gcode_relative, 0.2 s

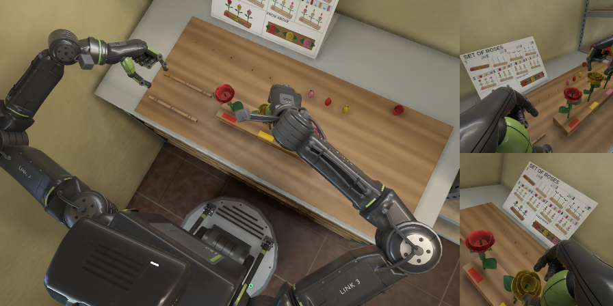R 483 5 225, -9 25 -97, 94 33 0, 24, tips 15 20 124, 15 74 126, 7 43 73, -9 40 64, -21 40 58. L 418 316 268, -11 -52 -85, -95 30 -7, 31, tips 15 -15 125, 15 -79 126, 6 -44 74, -10 -40 66, -22 -39 59. Base. Camera 231 -142 1017, 12 22 -97, 49 -86 -14

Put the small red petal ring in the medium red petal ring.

T1 G91 G1 X17.3 Y-23.3 Z7.8 A0.0 B0.1 C-2.5 S25.3
T2 G91 G1 X0.0 Y0.3 Z-0.1
